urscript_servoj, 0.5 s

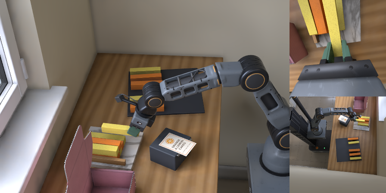R joints -10 22 84 -10 51 22, 617 72 111, 43 -6 -90, -13 -99 0, 24. Torso joints 333. Camera 388 1377 1292, 11 -78 -61, -99 -9 -6
servoj([-0.1713, 0.3785, 1.4594, -0.1689, 0.8846, 0.3830])
rq_move(191)
set_torso([0.333])

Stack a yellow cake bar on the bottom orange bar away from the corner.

servoj([-0.1822, 0.3916, 1.4450, -0.1704, 0.8842, 0.3927])
rq_move(194)
